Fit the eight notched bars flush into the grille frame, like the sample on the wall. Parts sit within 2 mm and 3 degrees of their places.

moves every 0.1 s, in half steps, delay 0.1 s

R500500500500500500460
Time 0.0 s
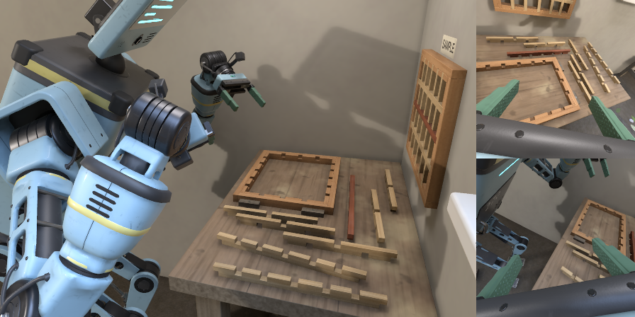C523 R471568414499553585590464524110e431600342 L509574523554555436428491431110e455613582

R506502501500506502460 L491514497500502502500e484502517
R514508502501514504460 L477536496501508504500e461508533
R523512504499522506460 L461560494503512508500
R531516505499528508460 L448578490504516510500
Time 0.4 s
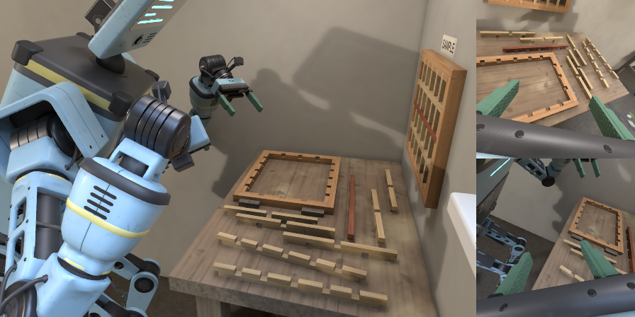C523 R473570414504553585592466517069e430600342 L506579523550557435425490434110e451613586

R537522504502534510473 L441588487504520512500
R539524504502536512500 L439590486504520514500
R539524506500536512500 L435588486504520514500e425540498
R539524504500534510500 L435588488504520512500e422536494
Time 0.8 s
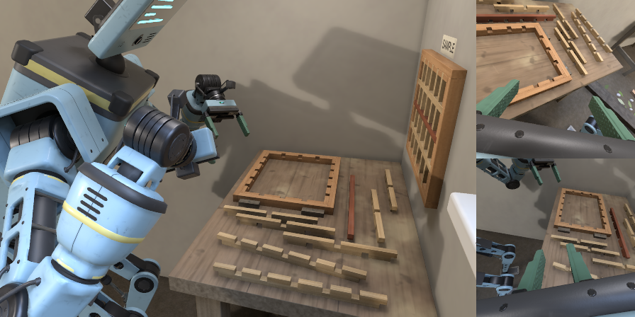C523 R482574415521554582596474493034e426601342 L493598520535563430418485445110e436622588

R539524504500534510500 L435586486504522514500e423528498
R537524504500536510500 L433586486504522514500e427520500
R535524502500536510500 L431584487504522514500e427516500
R535524502500534510500 L429584487505522515500e431510499
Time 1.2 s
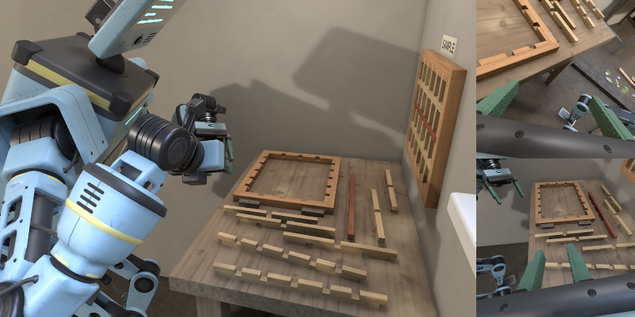C523 R490580416538557573593482467034e424600341 L478618517517567428412478458110e419629587

R535524502500534510500 L429582487506522515500e437504500
R533524503502534512500 L427582487506524513500e443502501
R531524501502534512500 L427578485504524514500e449500500
R529524501500536510500 L427574485505524515500e455498499
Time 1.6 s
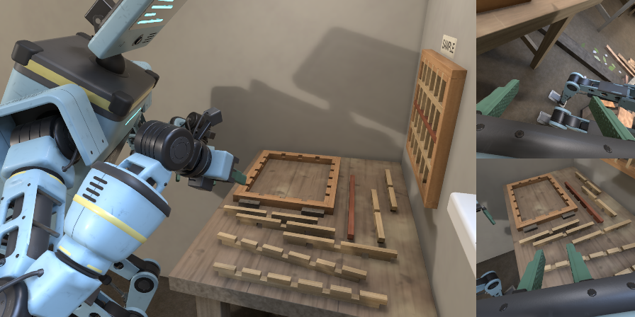C523 R498586416550560562582490444034e424598339 L462636514497571429408470474110e404630587

R529524501500536510500 L436562490506520513500e467496499
R529526501500534510500 L450546492504516510500e478498500
R527526502500534510500 L469528495501510506500e488500498
R524524500500536512500 Le496500499
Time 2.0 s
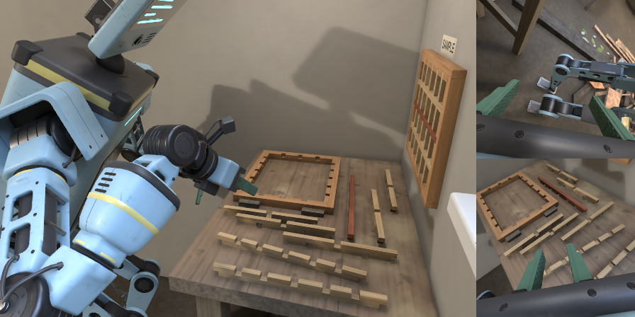C523 R505592417561565545562496422034e431598341 L448649511480571433409462486110e395630587

R524524500502536512500
R524524500502534510500
R522526500500534510500
R520526501500534512500
